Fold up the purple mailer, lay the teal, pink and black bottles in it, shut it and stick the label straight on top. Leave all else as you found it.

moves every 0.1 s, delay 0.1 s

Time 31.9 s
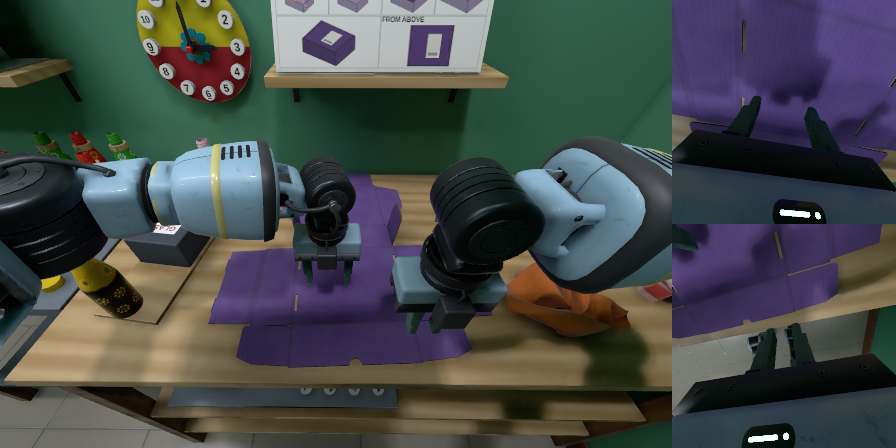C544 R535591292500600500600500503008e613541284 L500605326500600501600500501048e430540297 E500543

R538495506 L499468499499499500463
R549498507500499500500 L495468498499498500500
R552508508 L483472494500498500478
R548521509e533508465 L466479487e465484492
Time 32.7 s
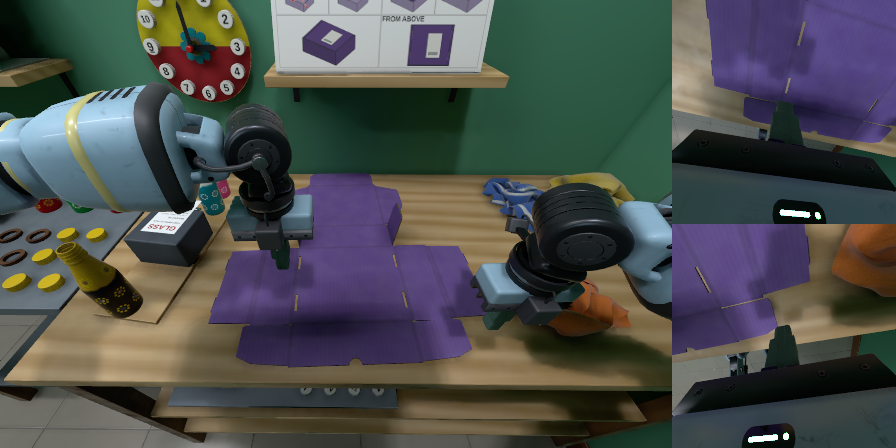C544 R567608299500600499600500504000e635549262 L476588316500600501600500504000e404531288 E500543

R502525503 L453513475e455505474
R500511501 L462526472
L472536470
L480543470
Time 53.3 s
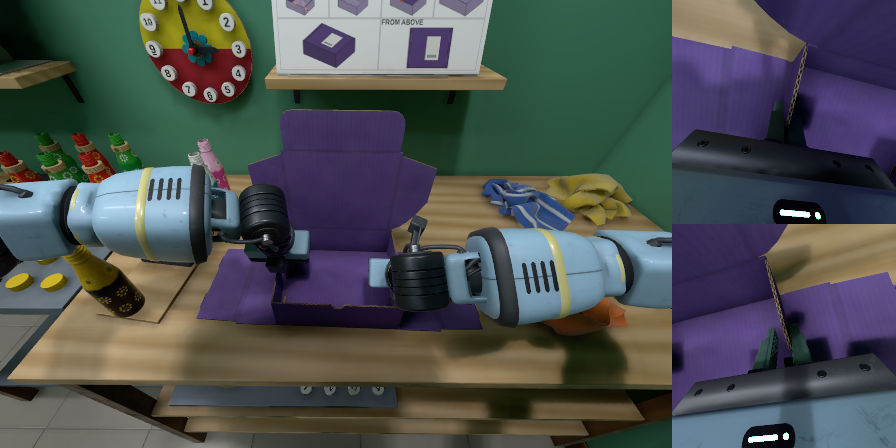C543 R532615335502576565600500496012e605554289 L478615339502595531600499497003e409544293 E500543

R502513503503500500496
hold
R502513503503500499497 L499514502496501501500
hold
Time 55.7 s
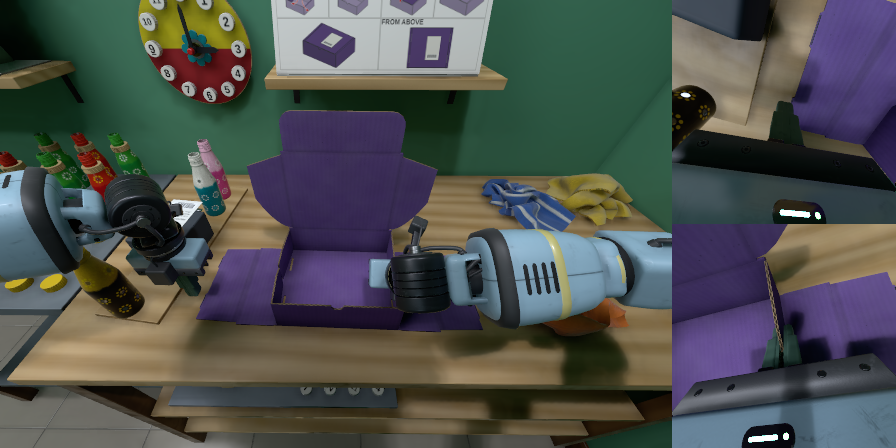C543 R532615335502576565600500496003e605554288 L434613321500600500600500499000e379543270 E500543

hold
hold
L501501502
L501502503
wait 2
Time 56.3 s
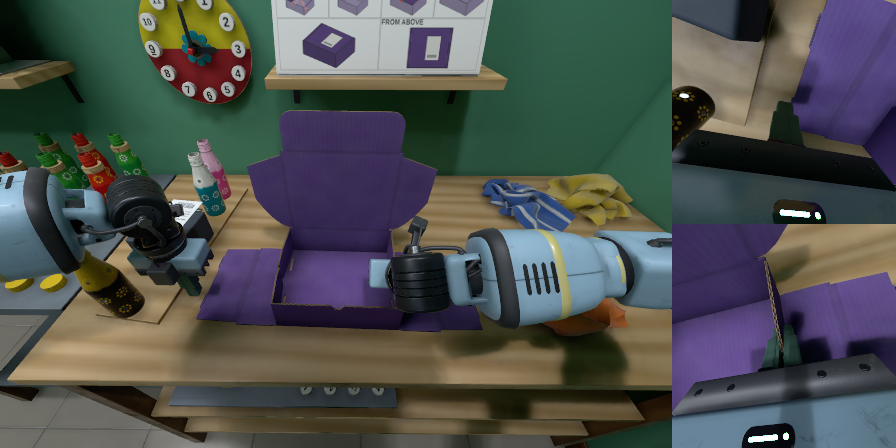C543 R532615335502576565600500496003e605554288 L434613322500600501600500499000e379543271 E500543

L500501502
hold
L500502503
L500508506500502500500
L499515510500504500500
L500518508
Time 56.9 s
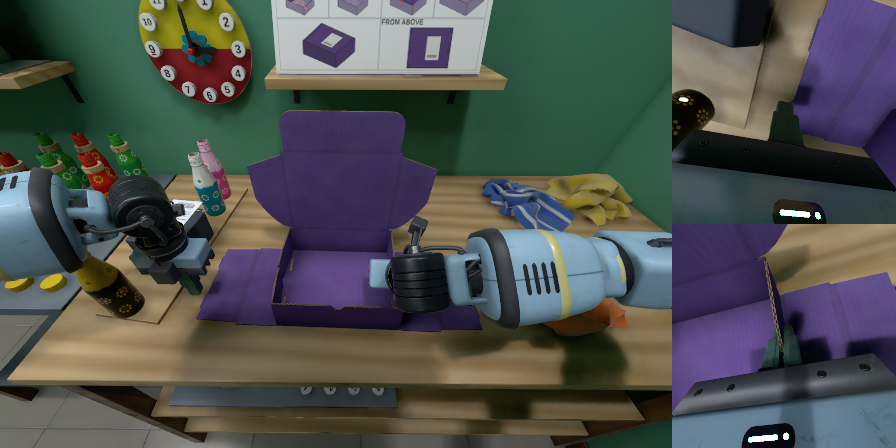C543 R532615335502576565600500496003e605554288 L434616324500600501600500496000e380544272 E500543

L500516504
L500510501
hold
hold
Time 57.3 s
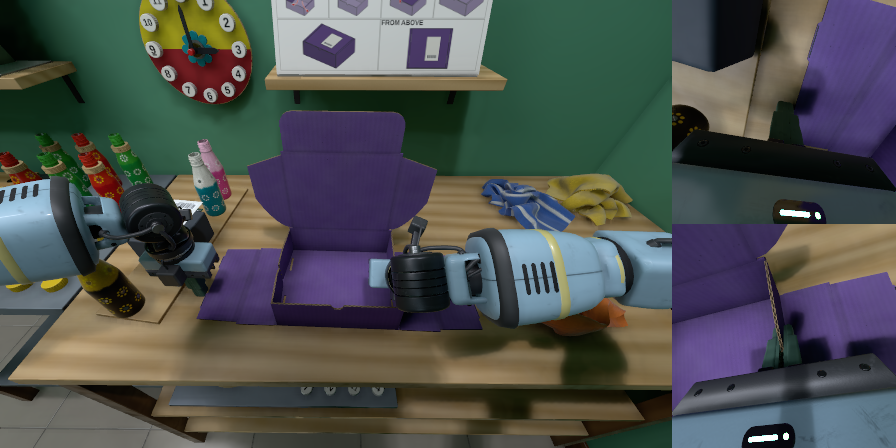C543 R532615335502576565600500496003e605554289 L434618325500600501600500496000e380545273 E500543

L505505501
L509501500
L510496500499501500500
L509490500
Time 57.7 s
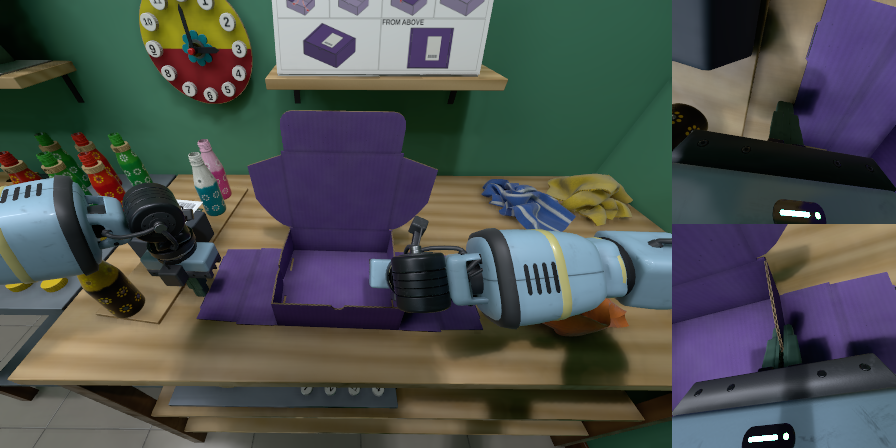C543 R532615335502576565600500496003e606554288 L435617324499600500600501496000e382545273 E500543

L510485501500500497500
L511483501500500495500
L513482501500500495500
L516481501500500494500
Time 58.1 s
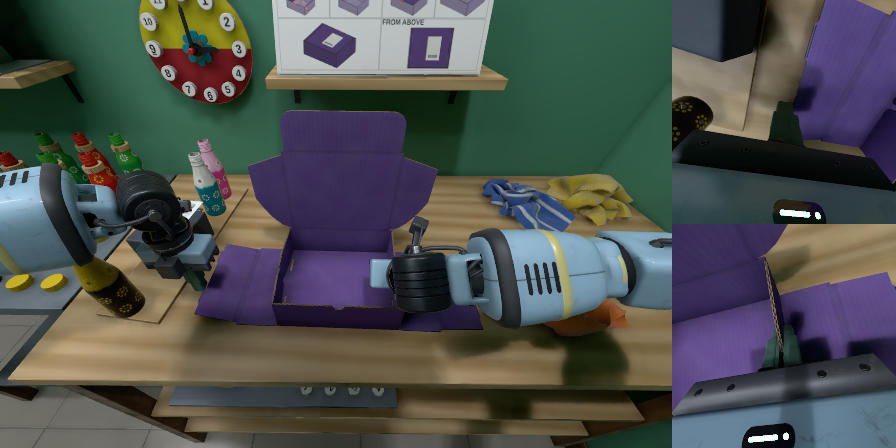C543 R532615335502576565600500496003e606554288 L437610324502600500600498496000e381543273 E500543

L520483501500500493500
L523486501500500493500e503493503
L526493501500500489500
L528501503499500484500
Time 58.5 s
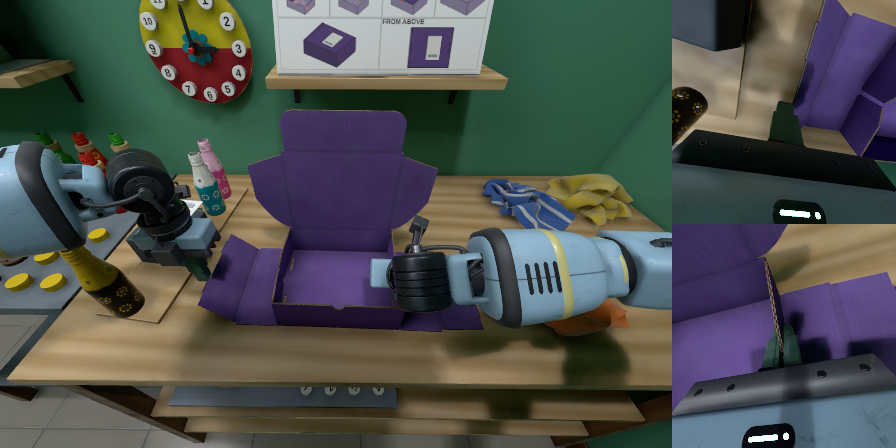C543 R532614335502576565600500496003e606554288 L444602324513599500599487496000e381539273 E500543

L531508514499500481500
L532515526499500481500
L522520522499500486500
L508523509500499492500
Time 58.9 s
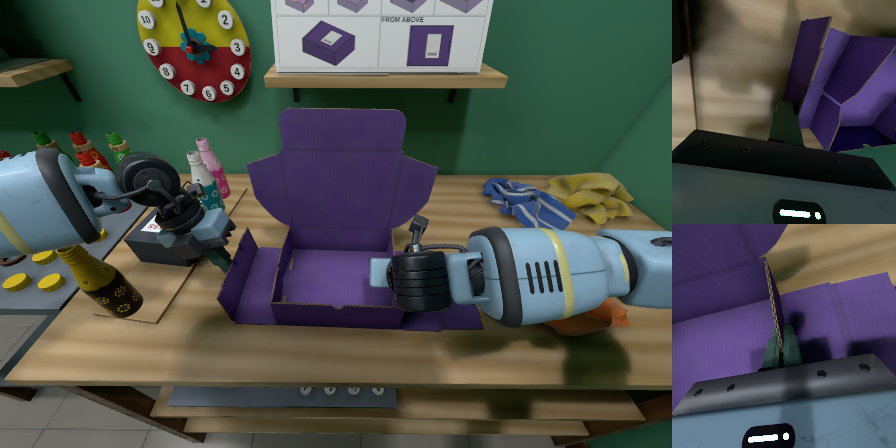C543 R532614334503576565600500496003e605553288 L454606330534594498594466495000e384545275 E500543

L500529502501500503500
L498529501501500510500
L502517501500500509500
L506504500
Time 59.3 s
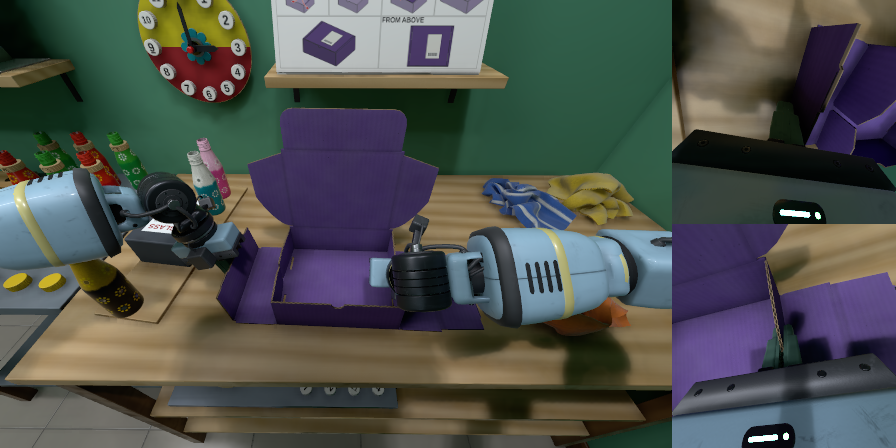C543 R532614335503576565600500496003e605554288 L454615331527596499596473496000e386548278 E500543

L508492501500500498500e501494501
L511484500500500494500e497493498
L515477500502501490500
L519476500504501487516
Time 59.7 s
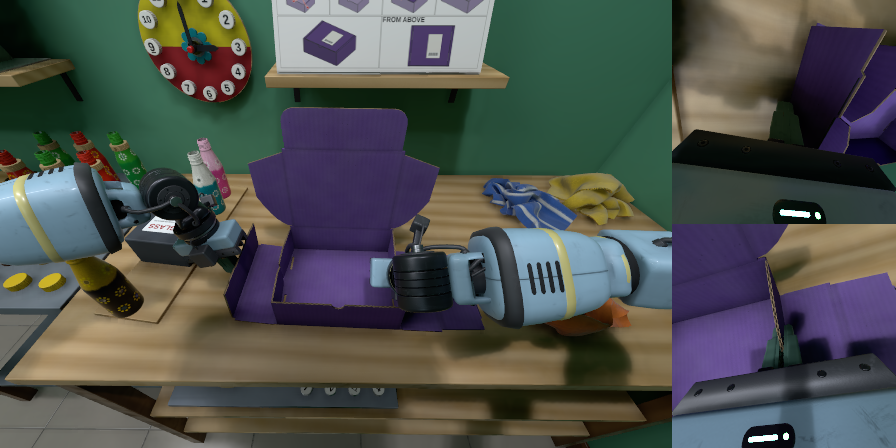C543 R533613335503575566600500496003e606553288 L456609331532595500595468496000e385546277 E500543

L522479501507501485500
L523485501509502485534
L522493502511502486500
L522500502511502487517
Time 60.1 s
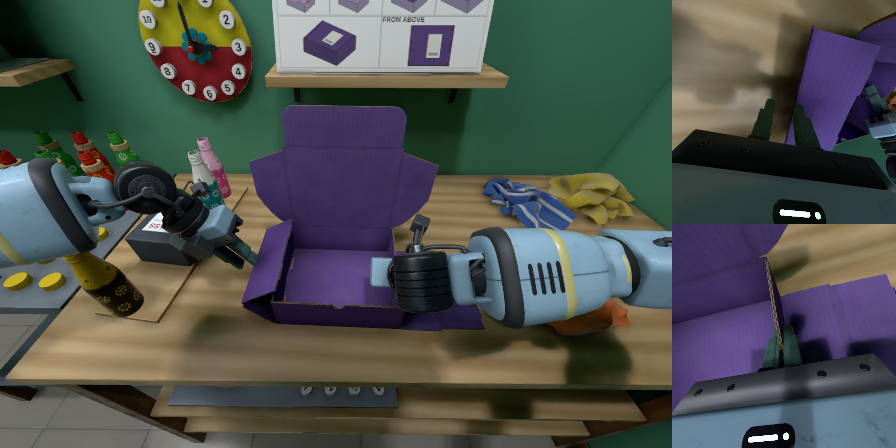C543 R532613335503575566600500496003e606553289 L463600331551585511586450488034e380547272 E500543

L519502502509502492500
L518501502507502496506
L517498502505501499500
L516494502505500501500
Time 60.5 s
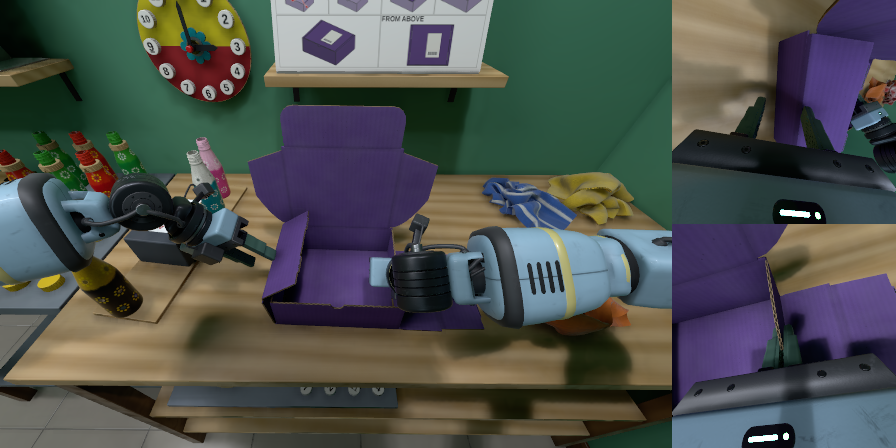C543 R532613335503575566600500496003e605553288 L470599331559578519580444481050e379549271 E500543

L518491502505500501500e506490507
L520493499505500500504e507492507
L521497486505500500500
L520503477504500501504
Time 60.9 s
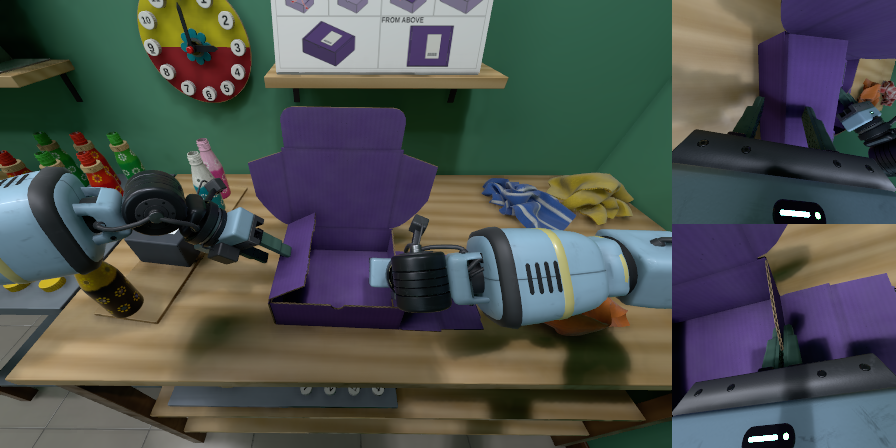C543 R532614335503576565600500496003e605554288 L479596327559577526581446476058e382548273 E500543

L514509494504498505500
L508513518505496509500
L504515520506494514500
L500515509507492518493
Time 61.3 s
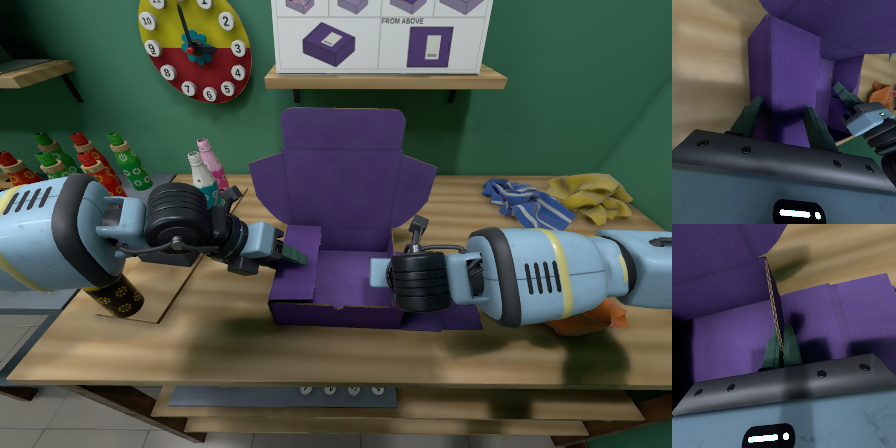C543 R532614335503576565600500496003e605554288 L483600330548581534588458477058e387547279 E500543

L499514502509491520500
L498514500510489520489
L498514500509489519500
L497514499507489518496e533496519
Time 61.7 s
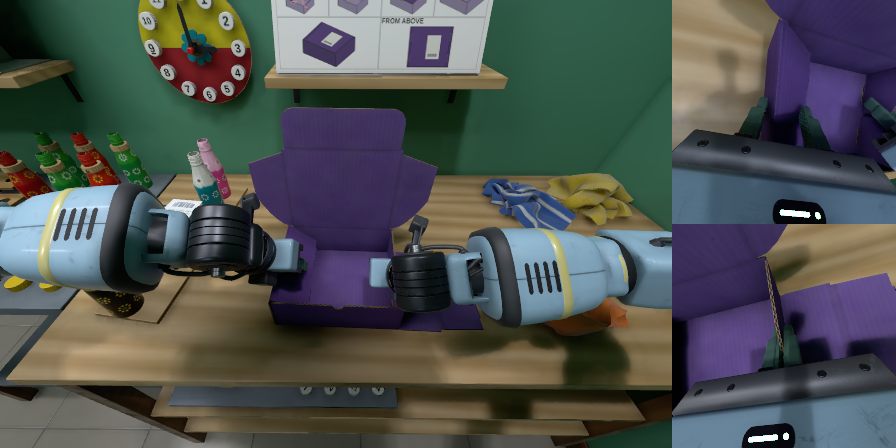C543 R532614335503576565600500496003e605554288 L482605330517585551598487488045e398545287 E500543

L494513500504489517500
L493512500502491515490
L490509501500494511480
L490508502499497505490
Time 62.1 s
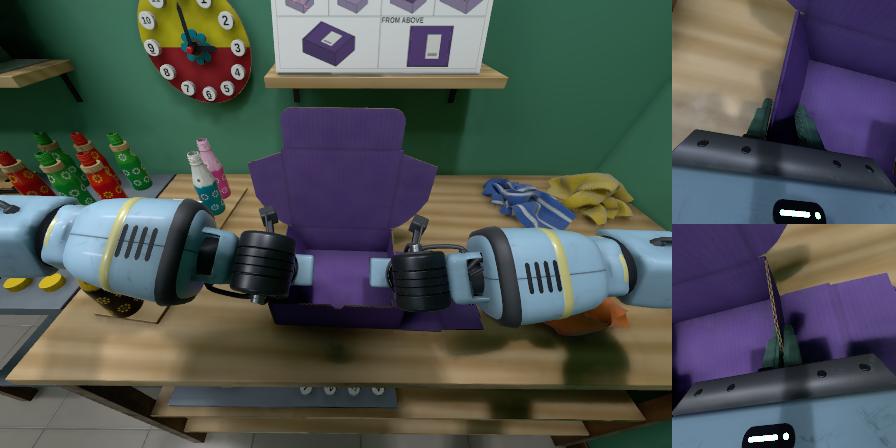C543 R532614335503576565600500496003e606554288 L479608330493583556600508500026e409544292 E500543

L493510502499498502490
L494511502499498502490
L495514502499499502486
L496518501
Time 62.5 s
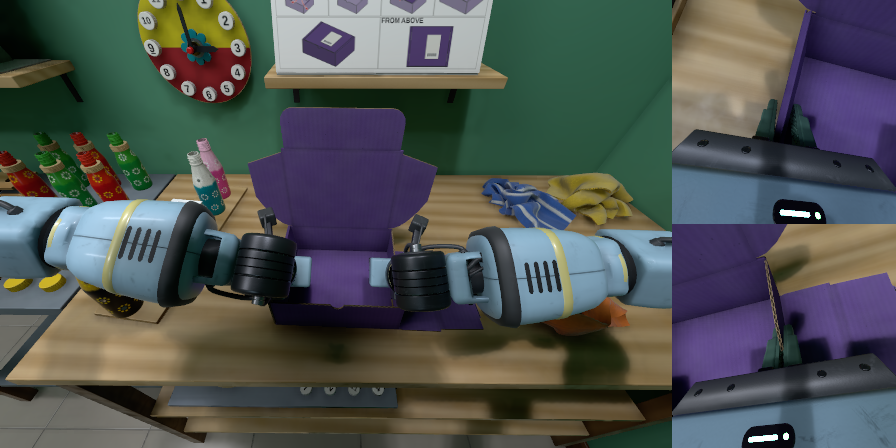C543 R532614335503576565600500496003e606554289 L477610330493583556600508501016e408544292 E500543

L498518501
hold
hold
hold
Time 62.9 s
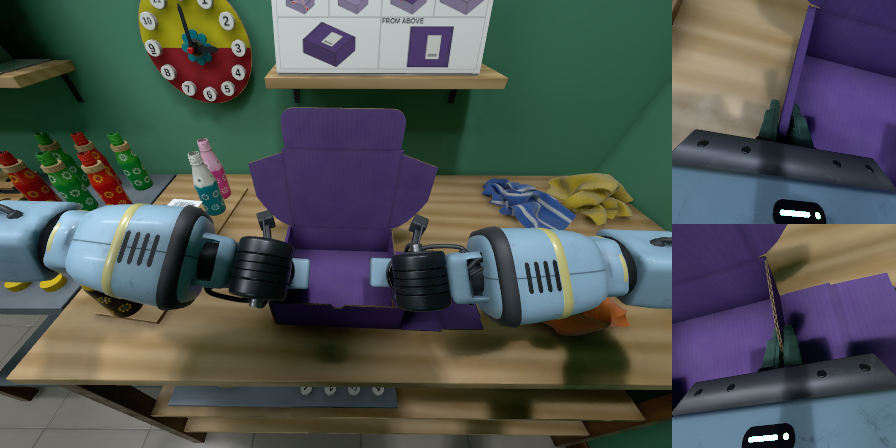C543 R532614335503576565600500496003e605554289 L477611330493583556600508500015e407545291 E500543

L499514501
hold
hold
L499513501499498502508
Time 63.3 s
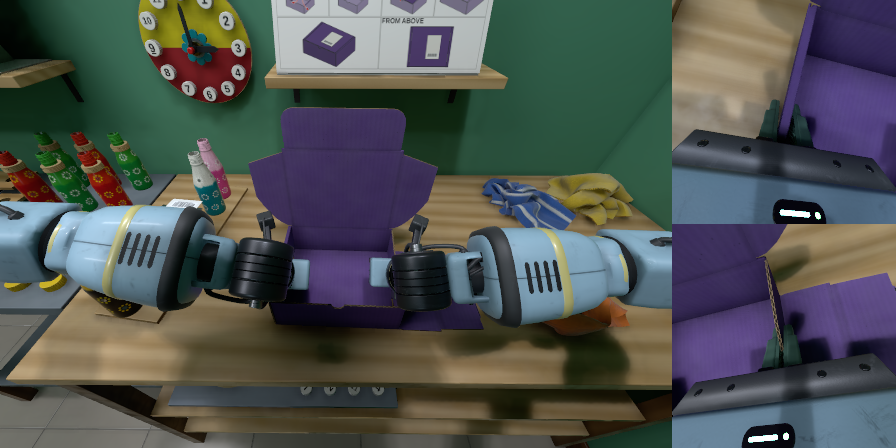C543 R532614335503576565600500496003e606554289 L477612330493583556600508500015e407545291 E500543

L499513501
L499513501
L499514501
L499515501
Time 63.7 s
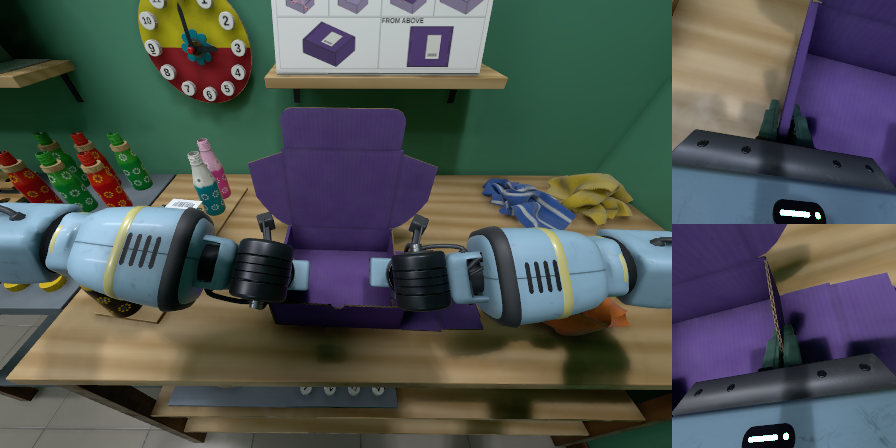C543 R532614335503576565600500496003e605554289 L477612330493583555600508501016e407546291 E500543

L499516501
hold
hold
L499515502
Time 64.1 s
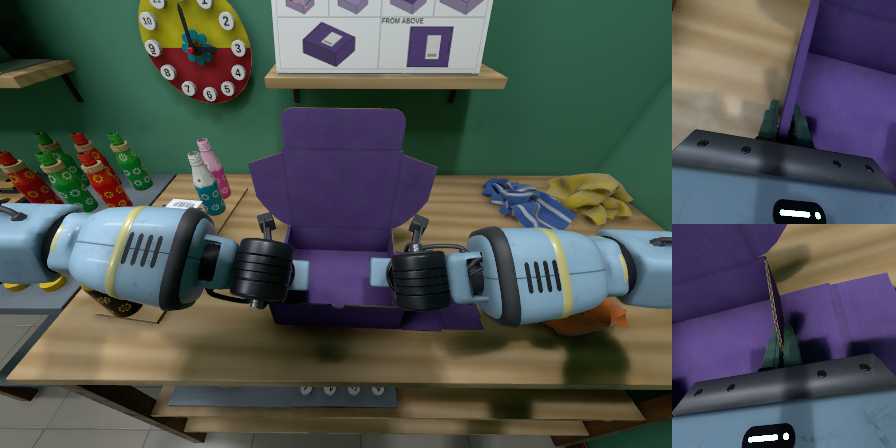C543 R532614335503576565600500496003e605554289 L477613330493584554600508501016e407546292 E500543

hold
hold
L500518502
L500521502
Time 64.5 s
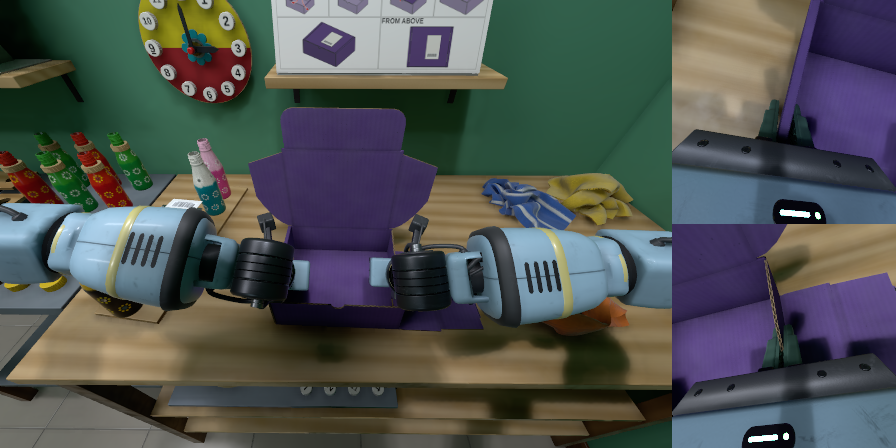C543 R532614335503576565600500496003e605554289 L477613330493584554600508501016e408546292 E500543

L500521502501499502508
hold
hold
L500517503502500501508
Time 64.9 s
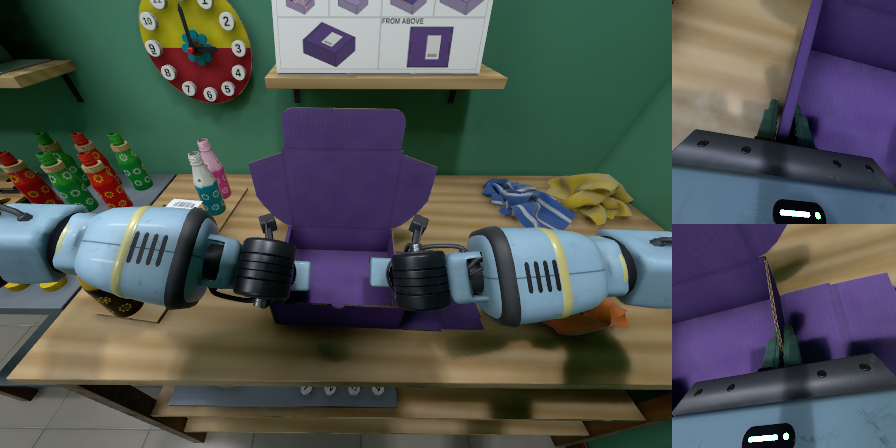C543 R532614335503576565600500496003e605554289 L477614330492584553600509501017e408546292 E500543

hold
L500517503
hold
hold
L500519503
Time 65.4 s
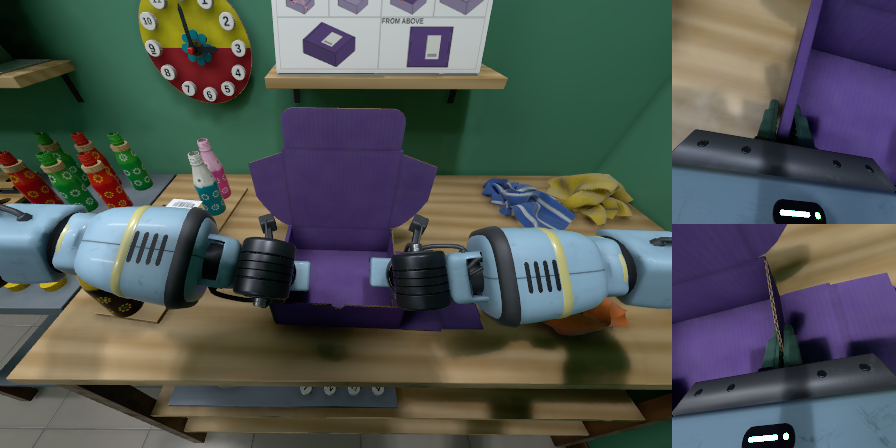C543 R532614335503576565600500496003e605554289 L477614330492585552600509501017e408546292 E500543

L500521503
hold
hold
hold
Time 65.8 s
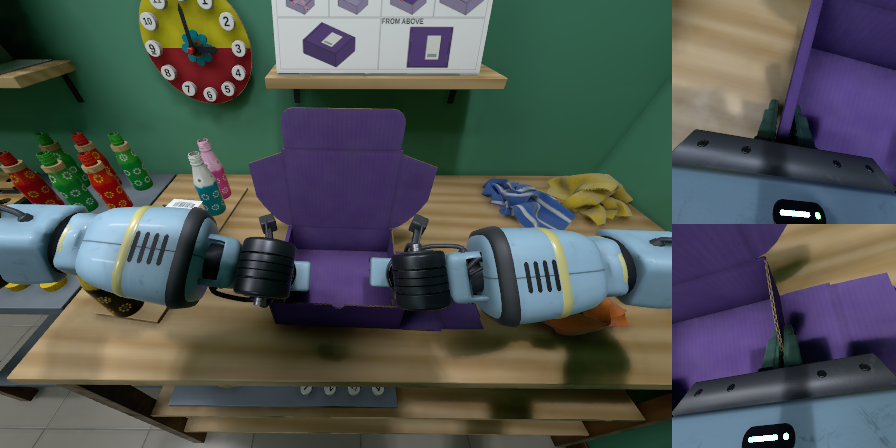C543 R532614335503576565600500496003e605554289 L477614330492585552600509501017e408547292 E500543

hold
hold
hold
hold
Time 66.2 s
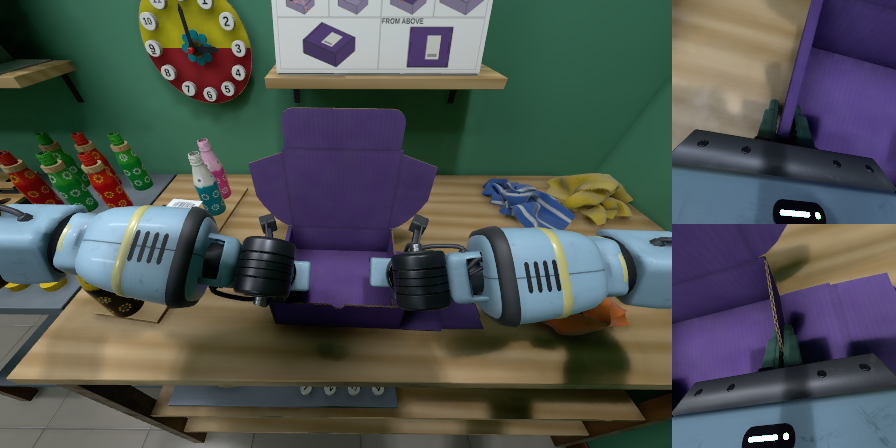C543 R532614335503576565600500496003e605554289 L477614330492585551600509501017e408547292 E500543

hold
hold
hold
hold
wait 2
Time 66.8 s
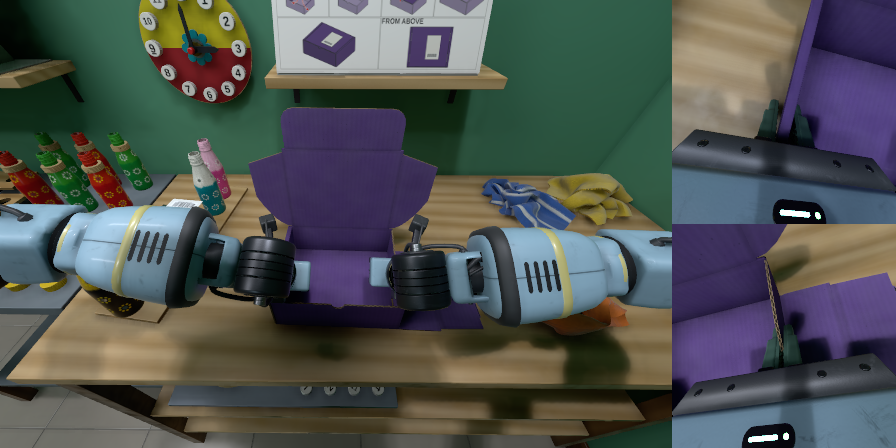C543 R532614335503576565600500496003e605554289 L477614330492585551600509501017e408547292 E500543

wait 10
R501514502503500499519 L500519504504499502507
L500516504
R501511502502500499500 L500513504
R501497498497501500500e500493501
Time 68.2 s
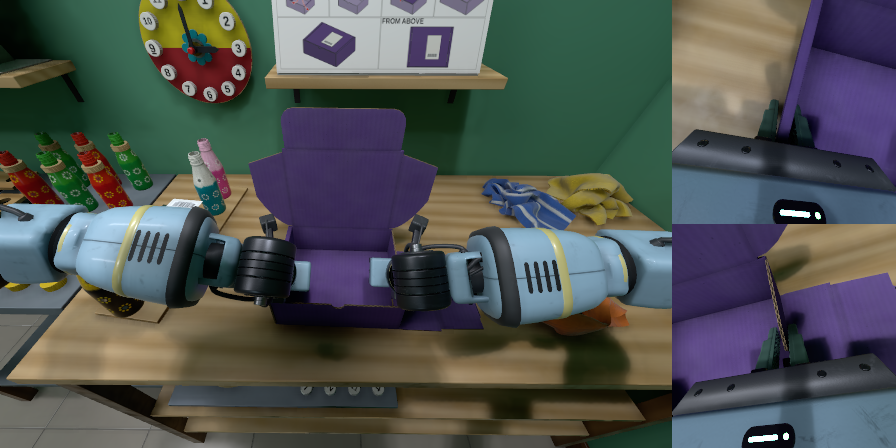C543 R532614335502576564600500497022e606554289 L477614329492585551600509501017e408546292 E500543

R501479494491501500500e501481501
R501459491486501501500e505471499
R505452488480501501497e507467497
R518464488473500501500e514475492
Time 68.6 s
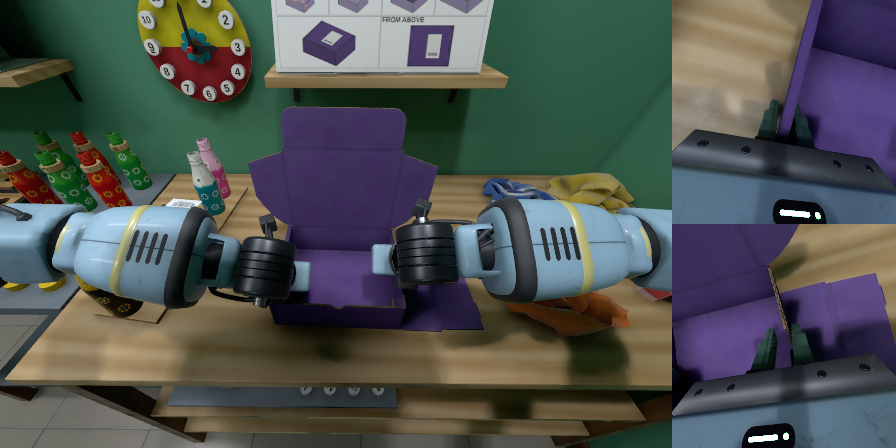C543 R533603331503586551600500495022e607543288 L477614329492585552600509501017e408546291 E500543

R532480489468500502500e519485488
R545494491469500503497
R551504493473500502500
R555514496483500501497
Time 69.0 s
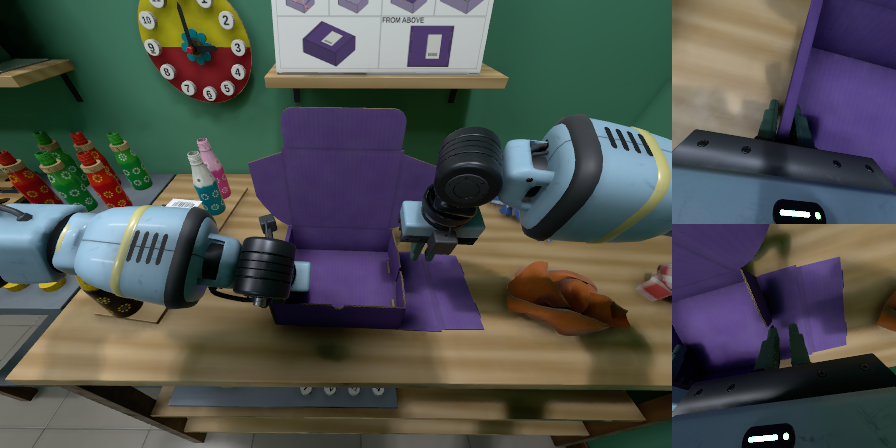C543 R548595326501599510600500495016e616540282 L477614329492585552600509501017e408546291 E500543

R554521498
R553528498498500500497e530510473
R546530499e524509476
R529532500500500499497e513510486
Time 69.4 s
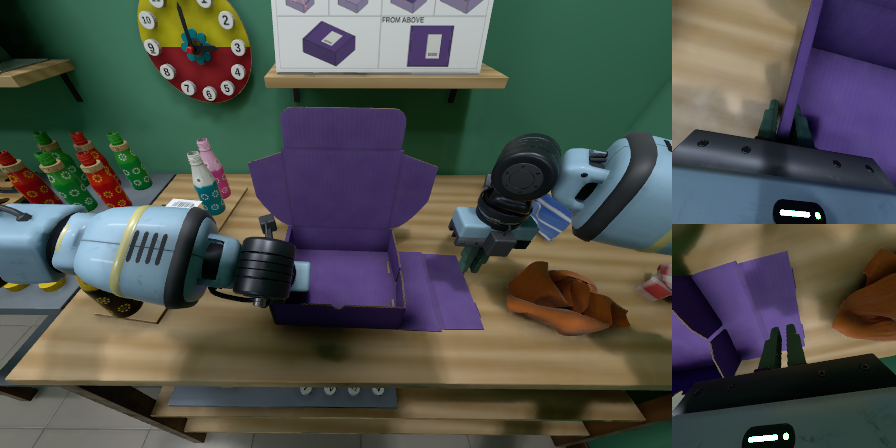C543 R572605325500600500600500496009e628545271 L477614329492585552600509501017e408546291 E500543

R512531501
R503520502500500500497
R501508502
hold
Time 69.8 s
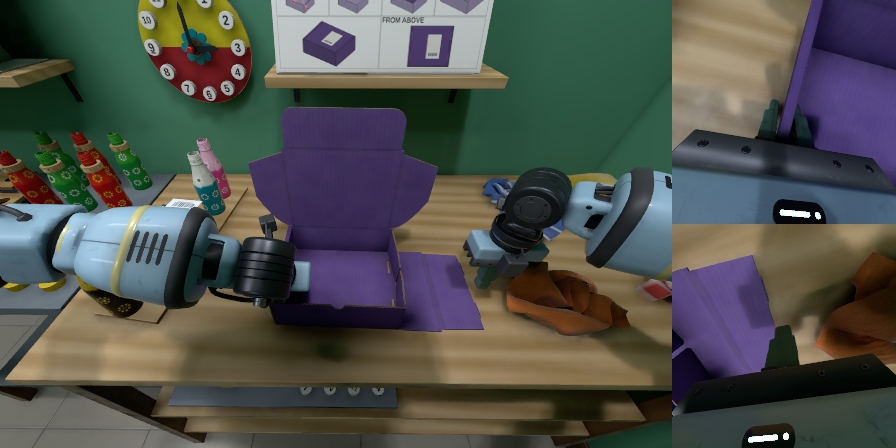C543 R576613325500600500600500496000e630548270 L477614329492585552600509501017e408546291 E500543

hold
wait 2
R500502503
R500503503
hold
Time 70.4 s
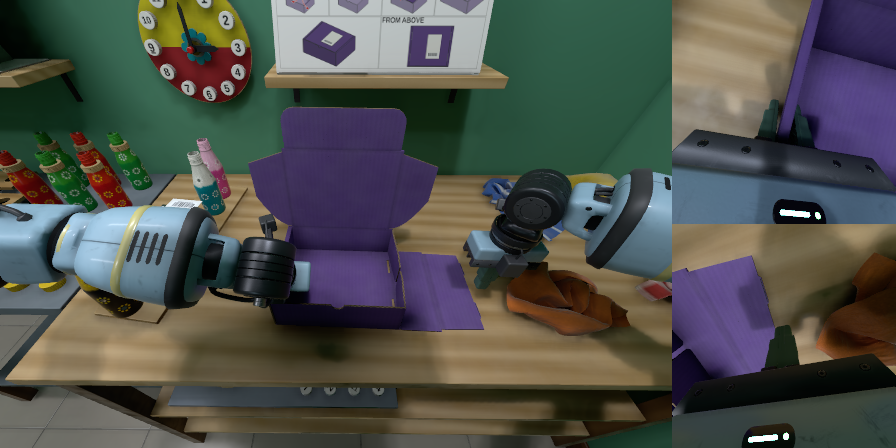C543 R575614325500600500600500496000e629548270 L477614329492585552600509501017e408546291 E500543

hold
R500501502
R500502502
R501508504
R502515506500499500500
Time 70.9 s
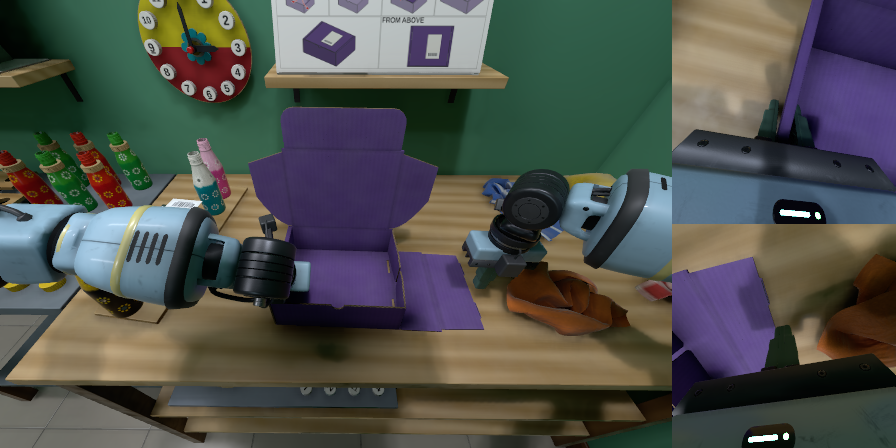C543 R575615325500600500600500496000e629548271 L477614329492585552600509501017e408546291 E500543

R502518505
R501517503500499500500
R500510502
hold
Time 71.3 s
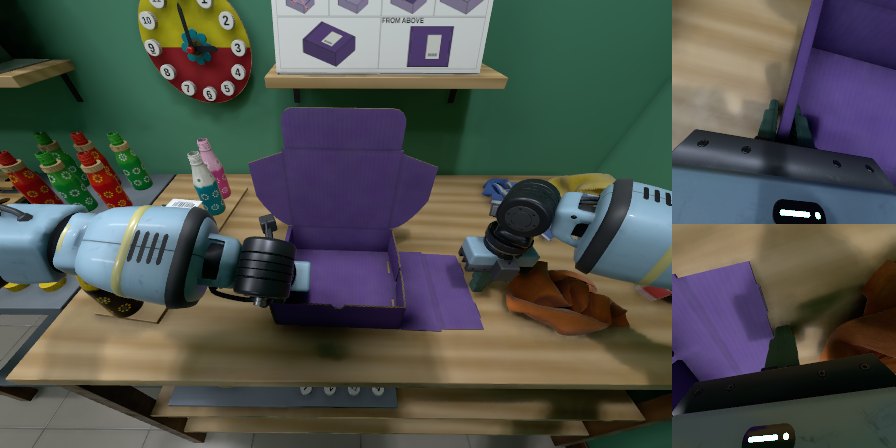C543 R576619327500600500600500497000e628550272 L477614330492585552600509501017e408547292 E500543

hold
R496507502
R491503502
R490498502
R493492502
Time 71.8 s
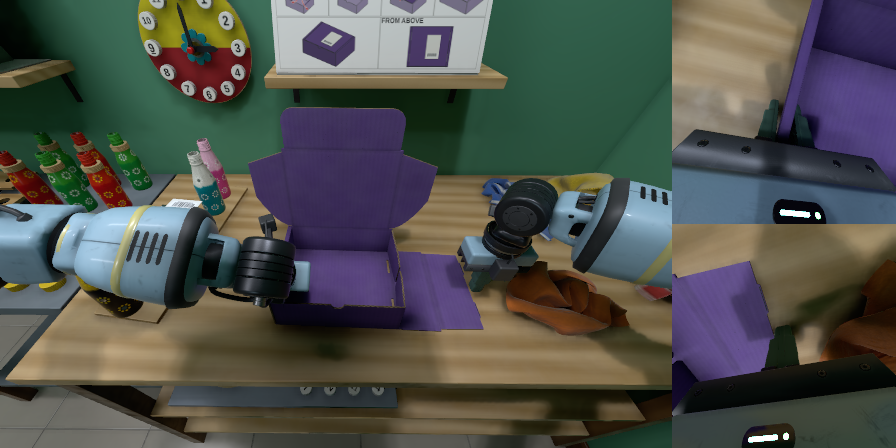C543 R574619326501600500600499497000e627550272 L477614329492585552600509501017e408546291 E500543

R494486502500500502500
R492483502500500504500
R490482502500500505500
R487481502501500505500e500492500
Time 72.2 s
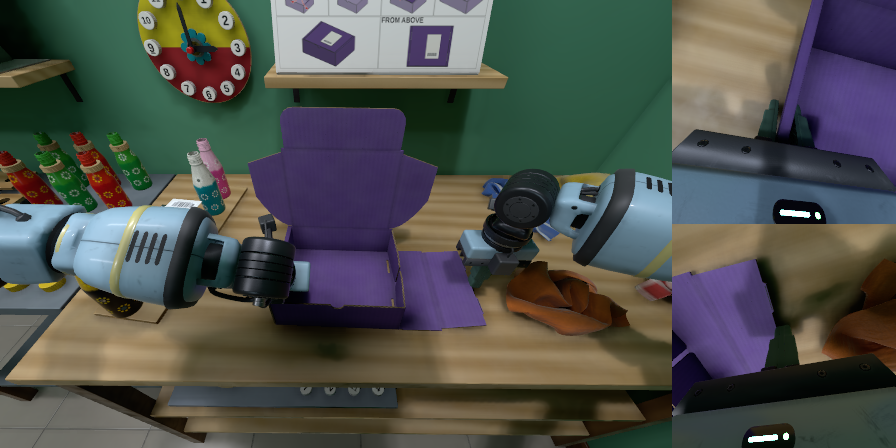C543 R573612326498600500600502497000e628548272 L477614329492585552600509501017e408546291 E500543

R483482502501499505500e498492502
R478485502500499507500e497494504
R477493502500500511500
R475500503500500516500 L500513504504500502500
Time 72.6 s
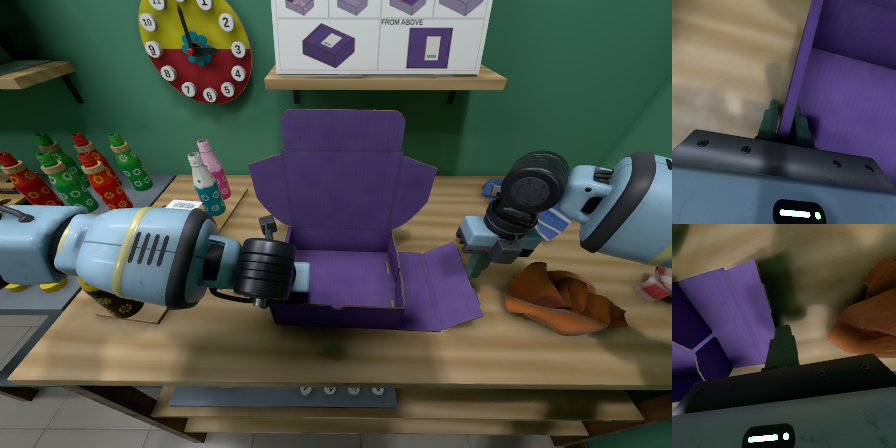C543 R568605327492600500600508497000e627546273 L477614330492585552600509501017e408547292 E500543

R472505503501499519500
R473506503501500519500
R481515501500500514500
R493525501500500507500
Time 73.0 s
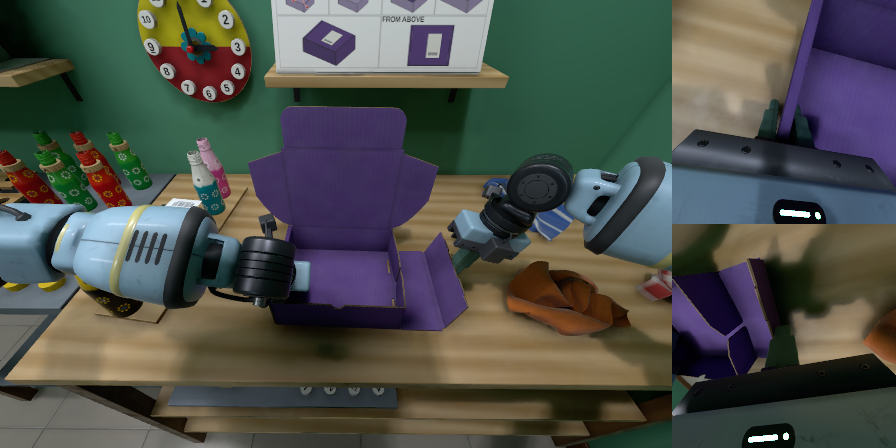C543 R557607327466594501594534497000e629551271 L477614329492585552600509501017e408546291 E500543

R500530502500500497500
R502529502500500489500
R498518501499500491500
R495504501
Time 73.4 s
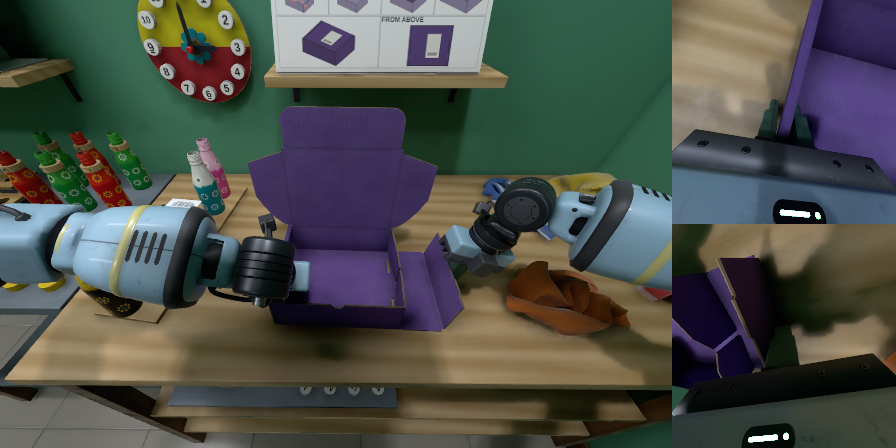C543 R557617327474596501596526497000e626554273 L477614329492585552600509501017e408546291 E500543

R493491502500500502500e499493502
R491483502501500506500
R486478502502499509500
R482478502505499512516
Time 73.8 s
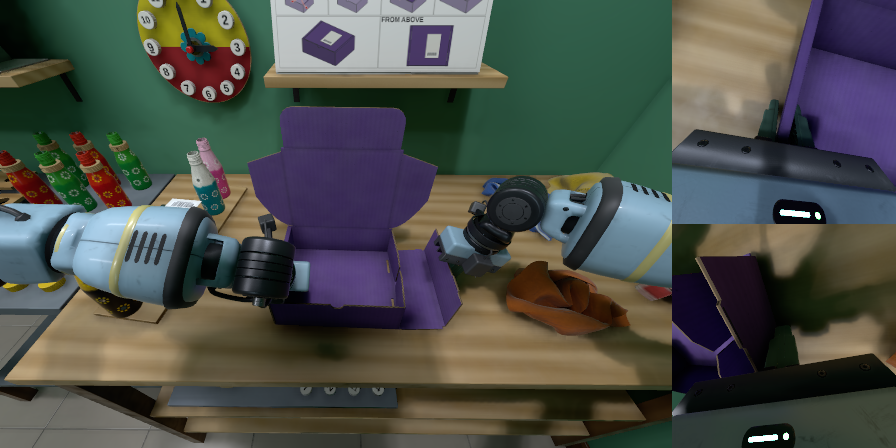C543 R555612327470595501595530497000e627552272 L477614329492585552600509501017e407546291 E500543

R479481503508499514500
R478487503511498514534
R476495503512498513500
R478501504512497511515
